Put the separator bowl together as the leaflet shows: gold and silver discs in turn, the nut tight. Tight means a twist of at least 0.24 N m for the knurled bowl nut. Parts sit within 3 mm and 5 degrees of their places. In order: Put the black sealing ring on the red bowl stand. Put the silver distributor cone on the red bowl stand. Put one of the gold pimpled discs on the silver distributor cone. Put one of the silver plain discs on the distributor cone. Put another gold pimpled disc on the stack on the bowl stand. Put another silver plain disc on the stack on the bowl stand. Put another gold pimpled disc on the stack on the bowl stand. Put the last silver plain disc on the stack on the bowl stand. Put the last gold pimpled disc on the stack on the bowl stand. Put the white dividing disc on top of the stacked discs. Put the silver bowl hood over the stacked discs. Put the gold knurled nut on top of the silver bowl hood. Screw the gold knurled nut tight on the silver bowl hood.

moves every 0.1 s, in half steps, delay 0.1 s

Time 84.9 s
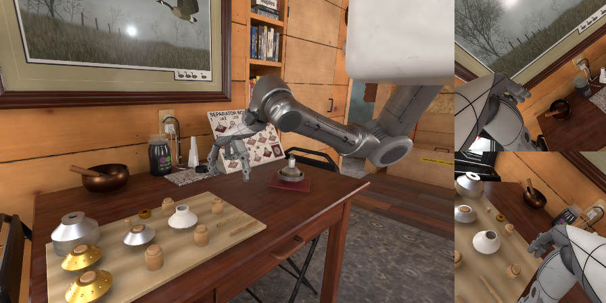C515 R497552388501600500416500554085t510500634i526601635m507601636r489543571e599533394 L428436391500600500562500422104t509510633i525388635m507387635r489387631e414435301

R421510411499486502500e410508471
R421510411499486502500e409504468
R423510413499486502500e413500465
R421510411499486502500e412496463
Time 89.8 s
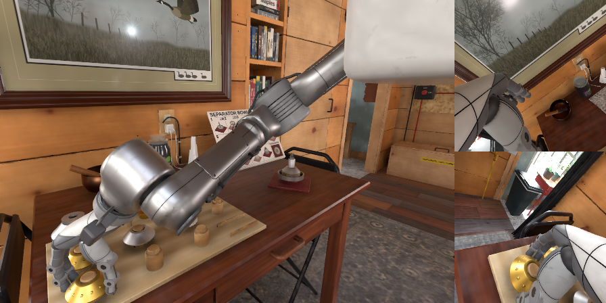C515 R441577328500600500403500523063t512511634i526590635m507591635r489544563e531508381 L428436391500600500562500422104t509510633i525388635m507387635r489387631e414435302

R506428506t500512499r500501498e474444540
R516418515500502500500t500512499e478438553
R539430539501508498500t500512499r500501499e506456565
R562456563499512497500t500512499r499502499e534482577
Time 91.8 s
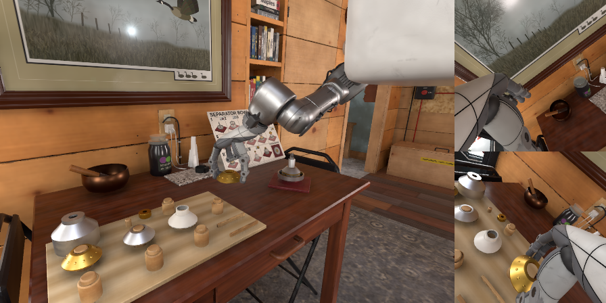C515 R505553397500600500418500558063t512511634i526590636m507591636r488547560e601490434 L428436391500600500562500422104t509510633i525388635m507387635r489387631e414435301

R577494583500514500500t500512499e598448513
R577496583500514500500t499512499e596444509
R579496581500514500500t499512499e590444503
R579494581501514498500t499512499e588440500
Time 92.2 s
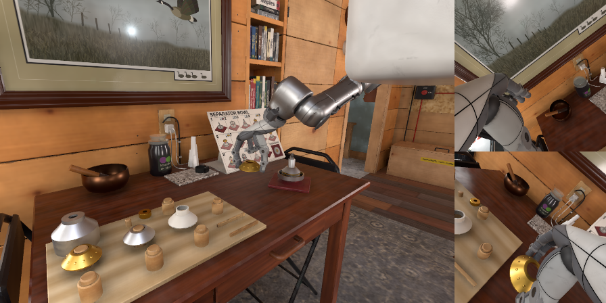C515 R521551414500600500424500565063t512511634i526590636m507591636r488547560e621480436 L428436391500600500562500422104t509510633i525388635m507387635r489387631e414435301

R579492581501514498500t499512499e583440494
R579494581501514498500t499512499e580438490
R579494581500514500500t499512499e572442484
R577494583500514500500t499512499e568442482
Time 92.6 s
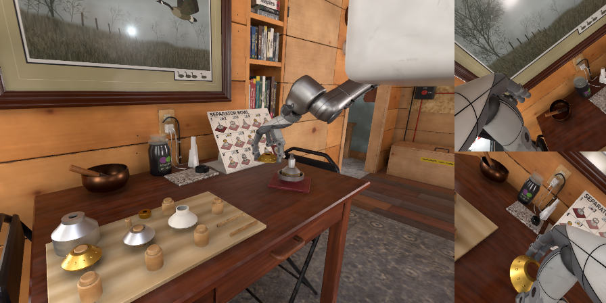C515 R537550431500600500431501572063t512511634i526590636m507591636r488547560e638469433 L428436391500600500562500422104t509510633i525388635m507387635r489387631e414435301

R579496581502514501500t499512499e560442481
R577496580502512501500t499512499
R573498578500512500500t499512499
R566500568500510500500t499512499
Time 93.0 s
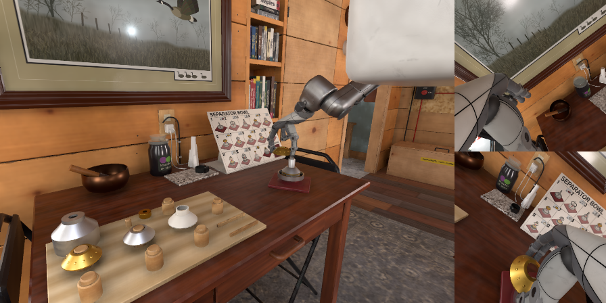C515 R553549448500600500438500578063t512511634i526590636m507591636r488547560e649458429 L428436391500600500562500422104t509510633i525388635m507387635r489387631e414435301

R550506551503508499500t499512499
R535512534503508499500t499512499
R518510516t499512499
Rt499512499
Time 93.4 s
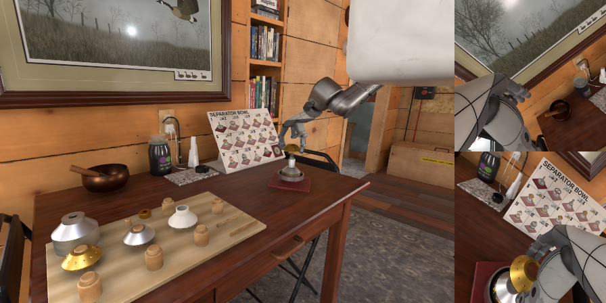C515 R562550458500600500442500582063t512511634i526590636m507591636r488547560e653456427 L428436391500600500562500422104t509510633i525388635m507387635r489387631e414435301

Rt499512499
Rt499512499
Rt499512499
Rt499512499
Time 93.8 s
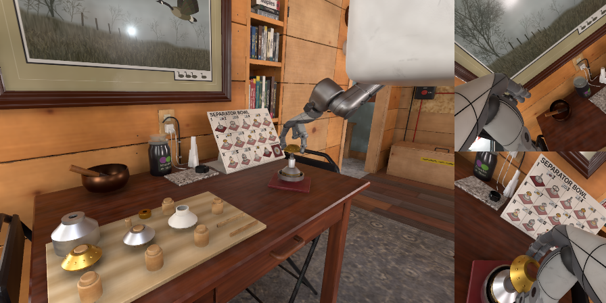C515 R562550459500600500443500582063t512511634i526590636m507591636r488547560e653456427 L428436391500600500562500422104t509510633i525388635m507387635r489387631e414435301

R498502496t499512499
R496502495t499512499
Rt499512499m501494499
Rt499512499
Rt499512499
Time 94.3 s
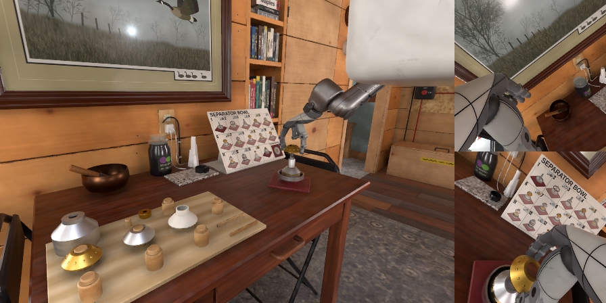C515 R562551458500600500443500582063t512511634i526590636m507591636r488547560e653456427 L428436391500600500562500422104t509510633i525388635m507387635r489387631e414435301

Rt499512499
R502510497t499512499
R502530497t499512499
R501548498t499512499
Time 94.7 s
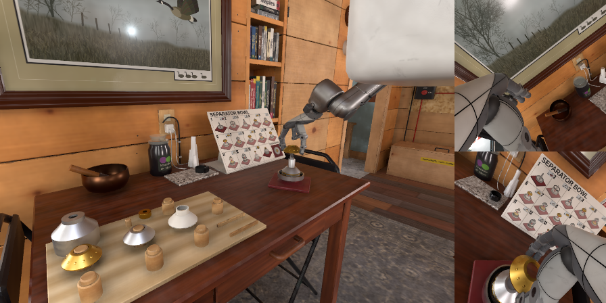C515 R562553458500600500443500582063t512511634i526590636m508591636r488547560e653458427 L428436391500600500562500422104t509510633i525388635m507387635r489387631e414435301

R501556498t499512499
R501548498t499512499e488526504
R499536497500500500500t499512499
R499526497t499512499
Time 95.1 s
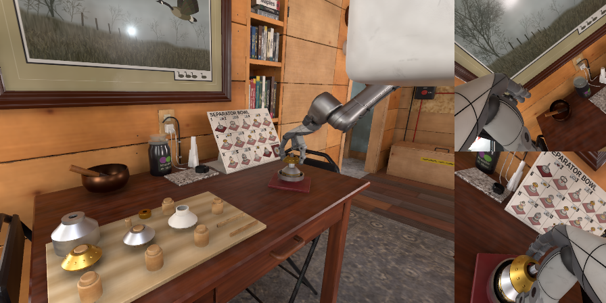C515 R562563458500600500443500582063t512511634i526590636m508591636r488547560e650465427 L428436391500600500562500422104t509510633i525388635m507387635r489387631e414435301

R500526496t499512499
R501530498t499512499
R501534498t499512499
R499526497t499512499m499494499
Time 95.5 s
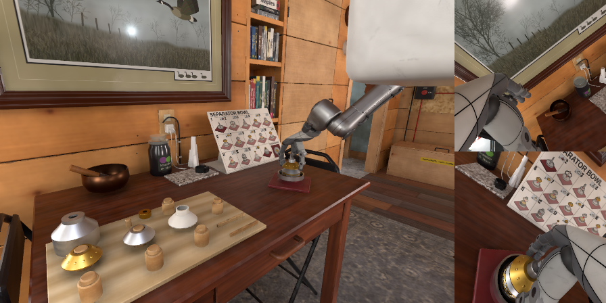C515 R562569458500600500443500582063t512511634i526590636m508591636r488547560e650469427 L428436391500600500562500422104t509510633i525388635m507387635r489387631e414435301

R499514497t499512499
Rt499512499
Rt499512499
Rt499512499
Rt500506500i499497500m500497500
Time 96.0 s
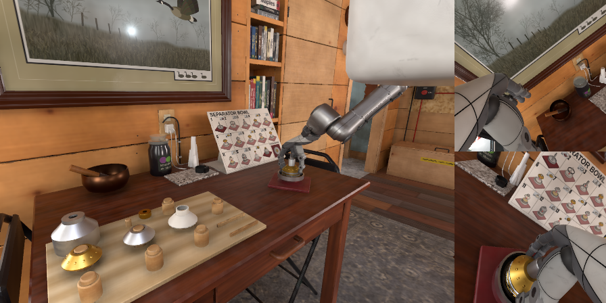C515 R562570458500600500443500582063t512511634i526590636m507591636r488547560e649471427 L428436391500600500562500422104t509510633i525388635m507387635r489387631e414435301

Rt500501500i501500500m500499500
R499498497t500499500i500501500m500501500
Ri500501500
R499498497t500499500i500501500m500501500
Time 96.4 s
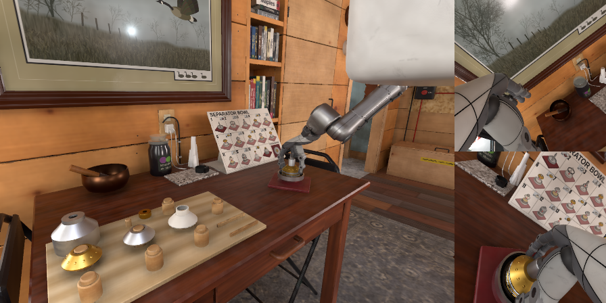C515 R562570458500600500443500582067t512509634i526591636m507592636r488547560e649471427 L428436391500600500562500422104t509510633i525388635m507387635r489387631e414435301

Rt500499500i500502500m500501500
Rt499495500i500505500m500505500
R501500498t499496500m500504500r500498505
Rr501497507
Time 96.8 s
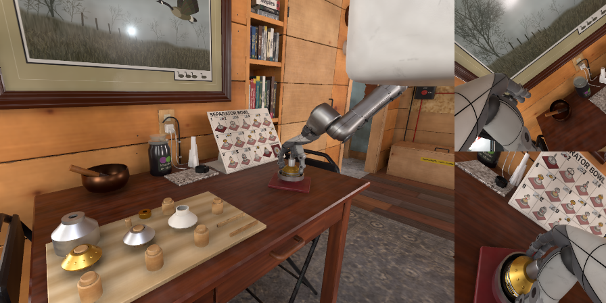C515 R562570458500600500443500582074t511505634i526595636m507596636r488547561e649471427 L428436391500600500562500422104t509510633i525388635m507387635r489387631e414435301

Rr501497507
R499496497t500499500i500502500m500502500r500499506
R499476497t499496500i500505500m500505500r500499504
R499448497r500500503
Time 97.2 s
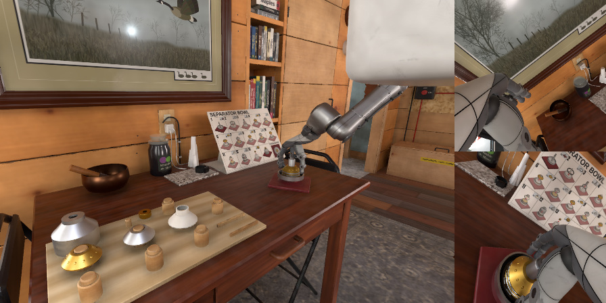C515 R562568458500600500443500582079t511504634i526598636m507599636r489544570e650469427 L428436391500600500562500422104t509510633i525388635m507387635r489387631e414435301

R498420496
R492404490r500500501e507424507
R471412472500496500500
R446432451500492500500
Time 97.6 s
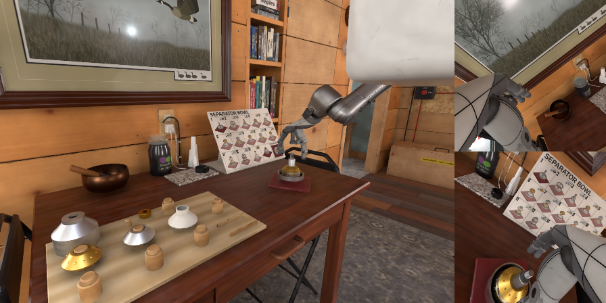C515 R560551456500600500442500581084t510501634i526601636m507601636r489543571e652457428 L428436391500600500562500422104t509510633i525388635m507387635r489387631e414435301

R423466434498490499500
R413494428498490499500
R411510424500490500500e428552530
R411512424500490500500e422552529
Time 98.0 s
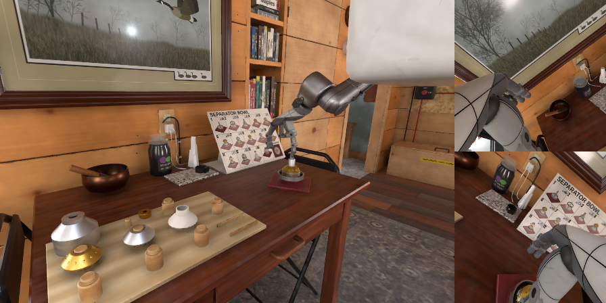C515 R543547443500600500437500577084t510501634i526601636m507601636r489543571e642463432 L428436391500600500562500422104t509510633i525388635m507387635r489387631e414435301

R412512422500488500500e414550526
R410512421500488500500e410554521
R412512422500490500500e407552516
R411512424500490500500e404550512
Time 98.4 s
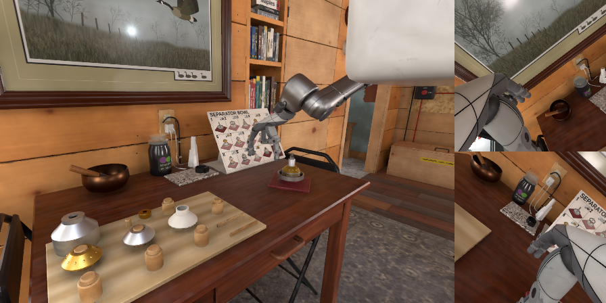C515 R525549427500600500431500572084t510501634i526601636m507601636r489543571e624475436 L428436391500600500562500422104t509510633i525388635m507387635r489387631e414435301

R411512424500488500500e399546506
R411512424500488500500e397546501
R411512424500490500500e393540496
R412512422499490502500e393538489
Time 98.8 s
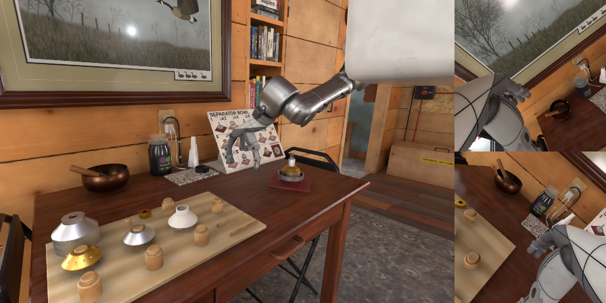C515 R507552412501600500426501567084t510501634i526601636m507601636r489543571e603485436 L428436391500600500562500422104t509510633i525388635m507387635r489387631e414435301

R414510423501490503500e395532482
R415512424502490501500e395528478
R413512425500490500500e394524472
R413512425500488500500e398524466
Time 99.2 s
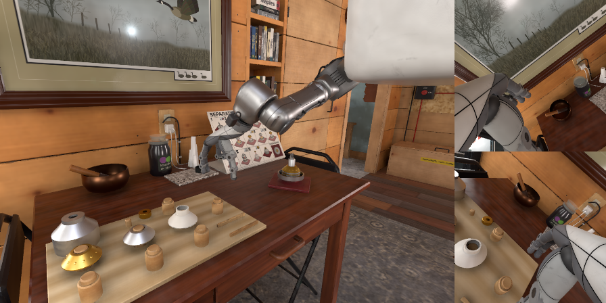C515 R489554397501600500421501561084t510501634i526601636m507601636r489543571e582492432 L428436391500600500562500422104t509510633i525388635m507387635r489387631e414435301

R413510425499488502500e401518462
R415510424499490502500e404514457
R415512424499490502500e407512452
R414512426501490503500e409510446
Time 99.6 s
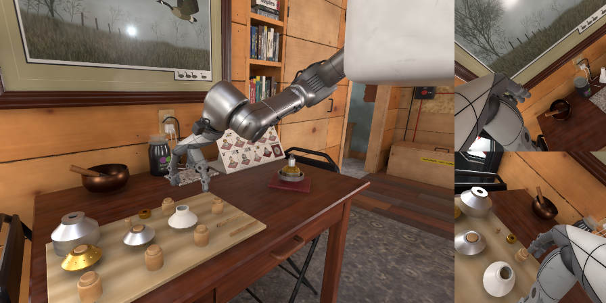C515 R471556382501600500417501555084t510501634i526601636m507601636r489543571e562496423 L428436391500600500562500422104t509510633i525388635m507387635r489387631e414435301

R414514426501490503500e412508444
R418518428501490503500e417506440
R428532435499490502500e430510439
R441542448499492502500
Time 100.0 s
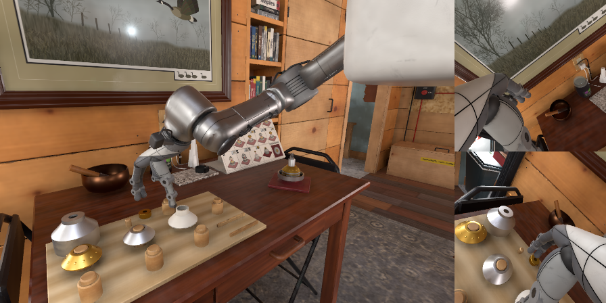C515 R454560367501600500413501549084t510501634i526601636m507601636r489543571e545498410 L428436391500600500562500422104t509510633i525388635m507387635r489387631e414435301

R463546469
R485542486501498503500
R501528498
hold
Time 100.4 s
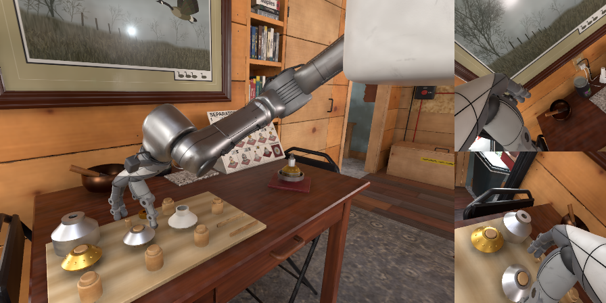C515 R448568362501600500412501547084t510501634i526601636m507601636r489543571e541502403 L428436391500600500562500422104t509510633i525388635m507387635r489387631e414435302

R503502502
hold
hold
hold
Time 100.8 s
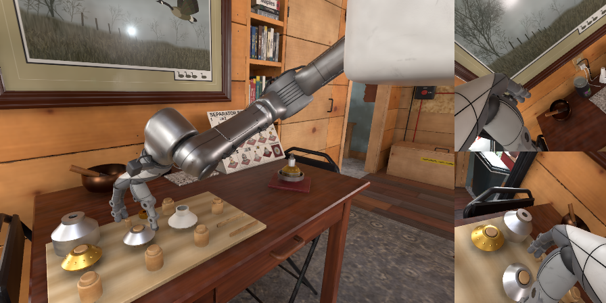C515 R448568363500600500412500547084t510501634i526601636m507601636r489543571e541502403 L428436391500600500562500422104t509510633i525388635m507387635r489387631e414435301

R503500502
R505500503
R505500503
hold
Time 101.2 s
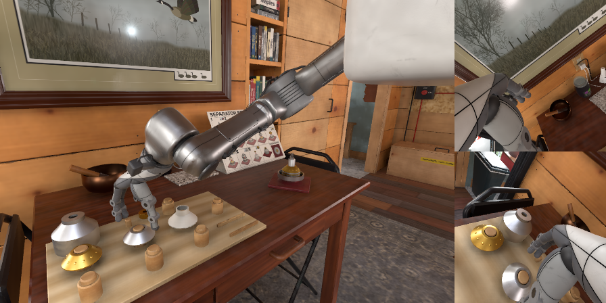C515 R449568363500600500412500547084t510501634i526601636m507601636r489543571e542502404 L428436391500600500562500422104t509510633i525388635m507387635r489387631e414435301

hold
hold
R503522499t500503500i500498500m500497500
R502542497t501504500i500496500m500496500e500510488
R504548498t500501500i500500499m500500499
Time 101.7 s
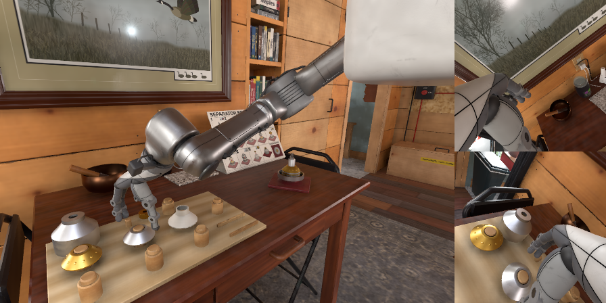C515 R449571363500600500412500547082t511502634i526600636m507600636r489543571e542504402 L428436391500600500562500422104t509510633i525388635m507387635r489387631e414435301

R503538499t500505500i500499500m500498499r500500499
R503524499t500501500m500499500r500500501
Rt500503500i500498500r501500500
Rt500499500r500500501
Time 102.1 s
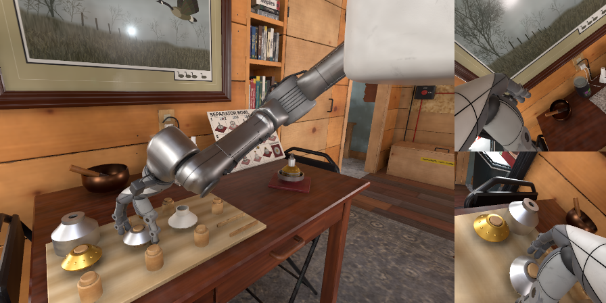C515 R449577363500600500412500547077t511505634i526599636m507598635r489543571e542506400 L428436391500600500562500422104t509510633i525388635m507387635r489387631e414435301

hold
Rt500501500i500498500m500498500
Rt501504500i500495500m500495500
Ri500494500
Rt501504500i500494500m500495500
Rt501504500i500495500m500495500
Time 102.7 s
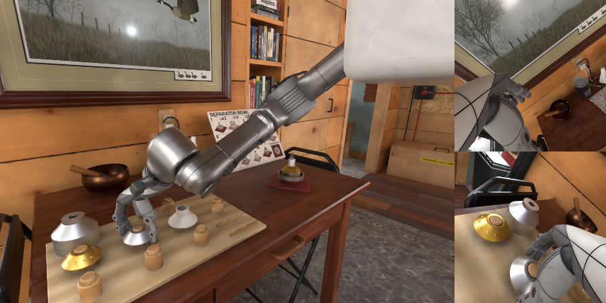C515 R449577363500600500412500547068t512508634i526592635m507593636r489543572e543506400 L428436391500600500562500422104t509510633i525388635m507387635r489387631e414435301

Rt501504500m500495500
Rt500503500i500499500m500499499r500500499
Rt500508500i499497500m500498499r500500497
Rt501513500i499495500m500496499
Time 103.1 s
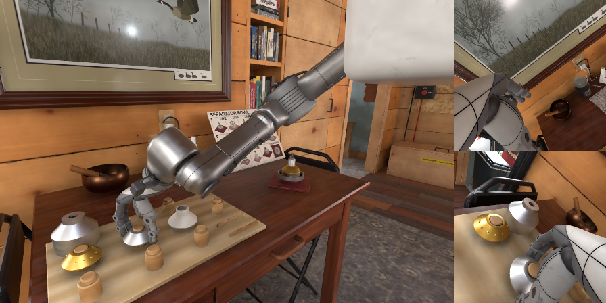C515 R449577363500600500412500547065t512509634i526590635m507591635r489543571e543506400 L428436391500600500562500422104t509510633i525388635m507387635r489387631e414435301

Rt500512500r500500497
Rt500512500i500493500m500494500r500500497
Rt500511499r500500497
Rt500511499m500493499r500500497
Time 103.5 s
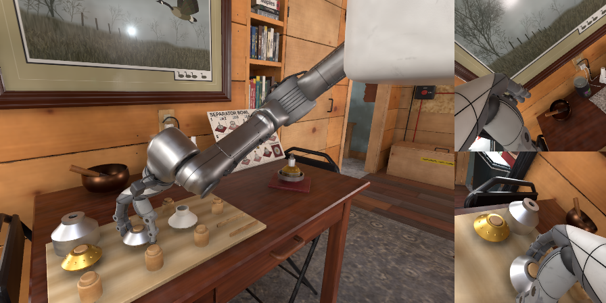C515 R449577363500600500412500547064t512511634i526590635m507591636r489543567e543506400 L428436391500600500562500422104t509510633i525388635m507387635r489387631e414435301

Rt500511499r500501497
Rt500512499r500501497
R503498499t500512499m499495499r500501497
R503476499t500512499r500501497
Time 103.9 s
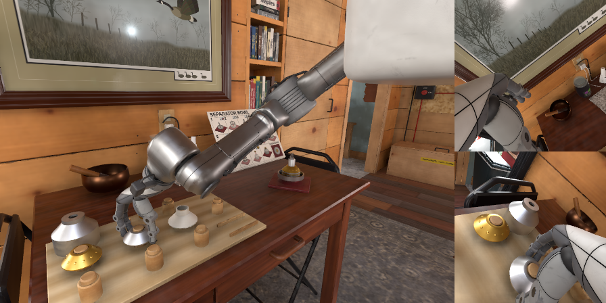C515 R449577363500600500412500547063t512510634i526589636m507590635r489545563e543506400 L428436391500600500562500422104t509510633i525388635m507387635r489387631e414435301

R503450499t500512499
R508426505t500512499r500501498e494460534
R521416516500502500500t500512499r500502499e501454546
R546430539500506500500t500512499e529462559
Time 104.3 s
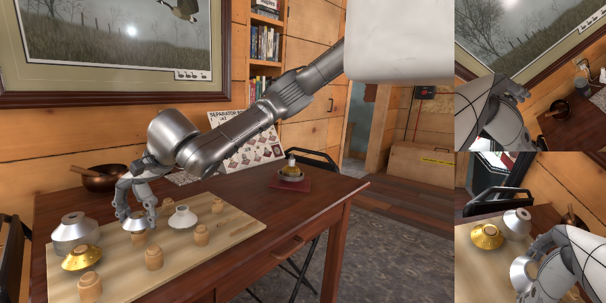C515 R450564364500600500412500548063t512510634i526589636m507590635r489546560e543500407 L428436391500600500562500422104t509510633i525388635m507387635r489387631e414435301

R572454558499510497500t500512499e556476564
R588476573499510497500t500512500e576484567
R593488577501510498500t500512500e584486566
R595494578501510498500t500512500e590486560
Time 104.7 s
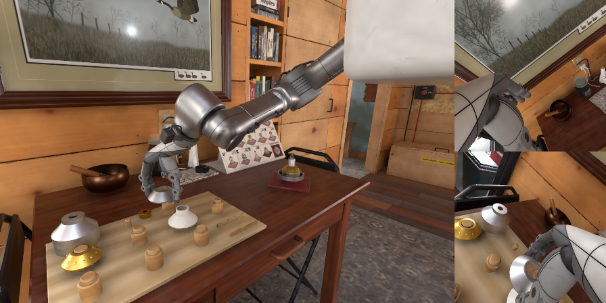C515 R466557377500600500415500553063t512510634i526589636m507590635r489547560e557497420 L428436391500600500562500422104t509510633i525388635m507387635r489387631e414435301

R593494577501510498500t500512499e593482555
R593494577498510499500t500512499m500495500e596478550
R595496575498512499500t500512499e598476547
R593494577501512498500t500512499e600472540
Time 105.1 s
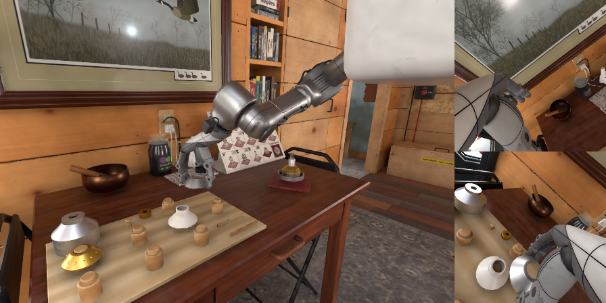C515 R484555393499600499420500559063t512510634i526590636m507591636r489547560e577494430 L428436391500600500562500422104t509510633i525388635m507387635r489387631e414435301

R593494577501510498500t500512499e599466535
R593494577501510498500t499512499e602462530
R593494574499512497500t499512499e604462524
R592492576500512500500t499512499e603458517
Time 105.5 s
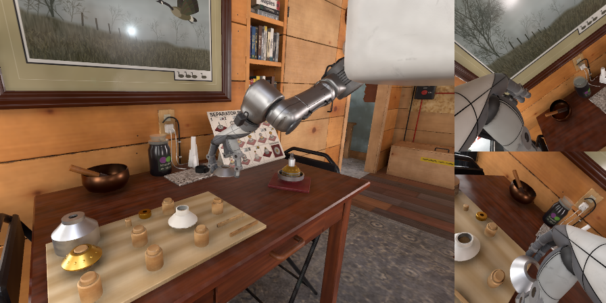C515 R503553408500600500424500565063t512510634i526590636m507591636r489547560e599488435 L428436391500600500562500422104t509510633i525388635m507387635r489387631e414435301

R592492576500510500500t499512499e604452512
R591494573500510500500t499512499e600448507
R591494573501510498500t499512499e594446501
R590492574501510498500t499512499e593444496
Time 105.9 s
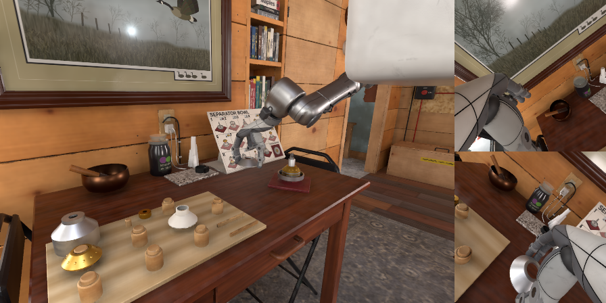C515 R521551424500600500429500571063t512510634i526590636m507591636r489547560e620478437 L428436391500600500562500422104t509510633i525388635m507387635r489387631e414435301

R590492574500512500500t499512499e589440491
R592492576500512500500t499512499
R590492574500512500500t499512499
R591494573500510500500t499512499m501494499
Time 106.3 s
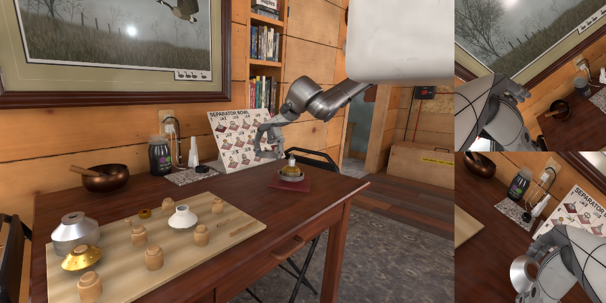C515 R540549440500600500435500576063t512510634i526590636m507591636r489547560e638467433 L428436391500600500562500422104t509510633i525388635m507387635r489387631e414435301

R589494572500510500500t499512499
R586498570501510498500t499512499e555444478
R578500564501510498500t499512499e540448483
R559506549t499512499e531468484
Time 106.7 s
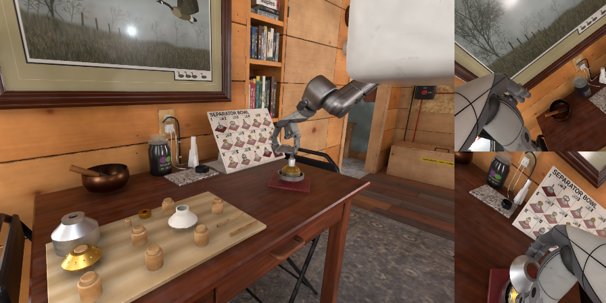C515 R557549454500600500440500580063t512510634i526589636m508591636r489547560e650456429 L428436391500600500562500422104t509510633i525388635m507387635r489387631e414435301

R540512530500506500500t499512499e515488491
R522510514t499512499
Rt499512499m499495499
Rt499512499
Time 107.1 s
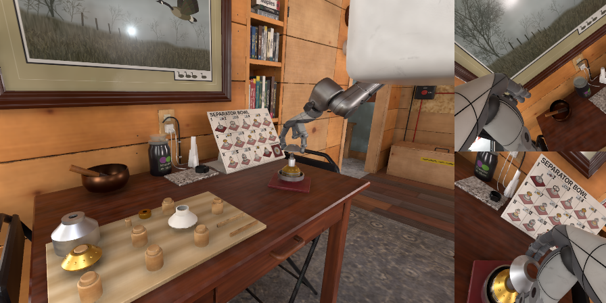C515 R563550459500600500442501582063t512510634i526589636m508591636r489547560e653455427 L428436391500600500562500422104t509510633i525388635m507387635r489387631e414435301

Rt499512499
Rt499512499
Rt499512499
R498500496t499512499
R496500495t499512499
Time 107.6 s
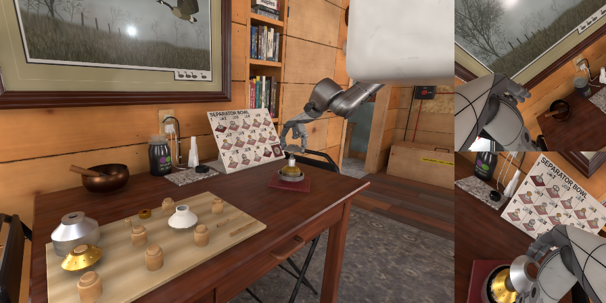C515 R562550459500600500443500582063t512510634i526589636m507591635r489547560e653455427 L428436391500600500562500422104t509510633i525388635m507387635r489387631e414435301

Rt499512499
Rt499512499
Rt499512499
Rt499512499
R501512498t499512499
R501530498t499512499
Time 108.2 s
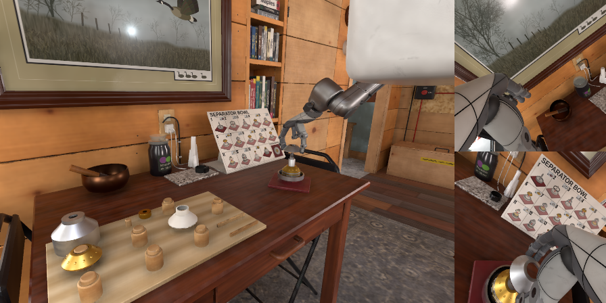C515 R562550458500600500443500582063t512510634i526589636m507591635r489547560e652456427 L428436391500600500562500422104t509510633i525388635m507387635r489387631e414435301

R501546498t499512499
R501552498t499512499
R499548497t499512499i499494499
R499536497t499512499
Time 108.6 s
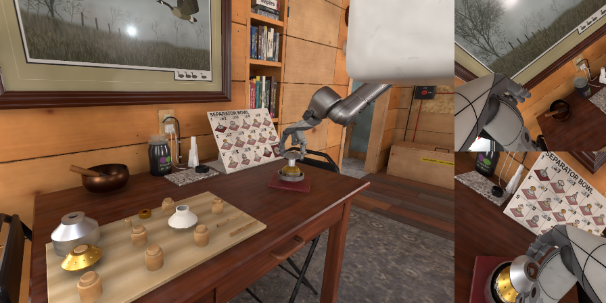C515 R562560458501600500442501582063t512510634i526589636m507591635r489547560e651463427 L428436391500600500562500422104t509510633i525388635m507387635r489387631e414435301

R499526497t499512499m500495499
R500524496t499512500
R500528496t499512499
R501530498t499512499
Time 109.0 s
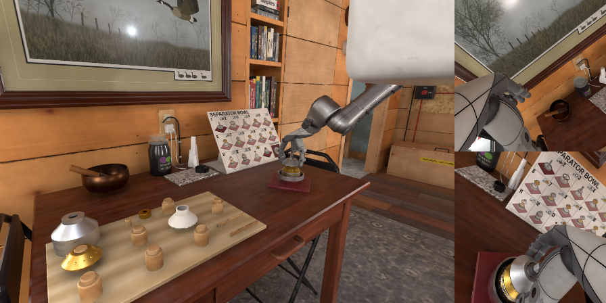C515 R562565458500600499443501582064t512510634i526589635m507590635r489547560e650468427 L428436391500600500562500422104t509510633i525388635m507387635r489387631e414435301

R500524500t499512499
Rt499512499
Rt499512499
Rt499512499
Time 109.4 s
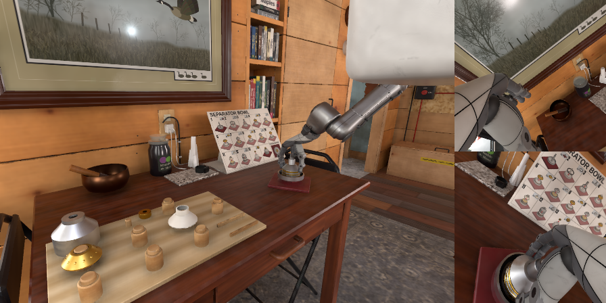C515 R562569458500600500442501582063t512510634i526589635m507591635r489547560e649470427 L428436391500600500562500422104t509510633i525388635m507387635r489387631e414435301

Rt499512499
Rt499506500i500497500m500497500
Rt500500501i500499500m500499500
Rt500499500i500501500m500501500
R499498497
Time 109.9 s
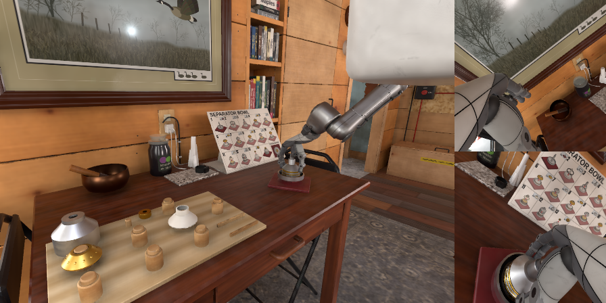C515 R562569458500600500443500582065t512508634i526590635m507591635r489547560e650470427 L428436391500600500562500422104t509510633i525388635m507387635r489387631e414435301

Rt500500499i500502500m500502500
Rt500499500
Rt499495500i500505500m500505500
Rt499496500i500505500r500498505
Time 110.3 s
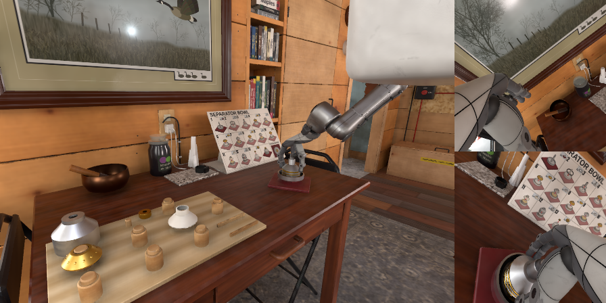C515 R562569458500600500443500582068t512508634i526592635m507593635r489547560e650470427 L428436391500600500562500422104t509510633i525388635m507387635r489387631e414435301

Rt500498500
Rr500499506
R501486498t500499500i500503500m500502500r500499506
R501462498t499496500i500505500m500505500r500499505e503462507
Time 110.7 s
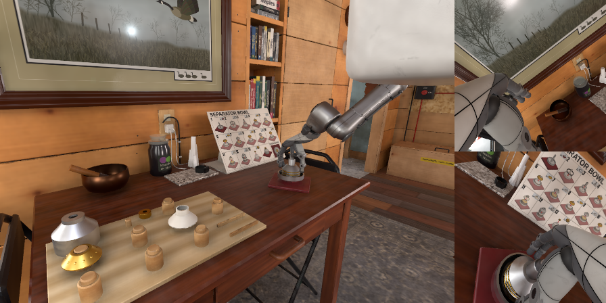C515 R562569458500600500443501582076t511505634i526596635m507597635r489545566e650469427 L428436391500600500562500422104t509510633i525388635m507387635r489387631e414435301

R498432496r500498504e506438509
R494408491r500499502
R476406478500496500500
R452426457500488500500
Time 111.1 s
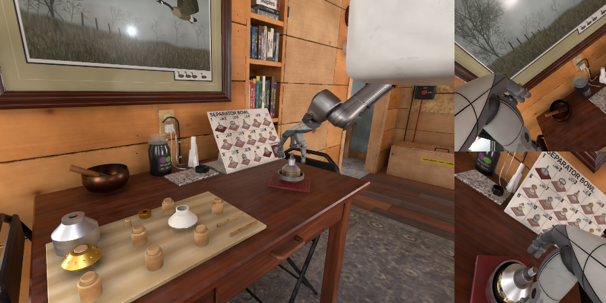C515 R561554458500600500443500582084t510501634i526601635m507601635r489543571e652457427 L428436391500600500562500422104t509510633i525388635m507387635r489387631e414435301

R428458437500482500500
R414488426498482499500e448524529
R409506423498482499500e435540532
R409510423500480500500e427546529
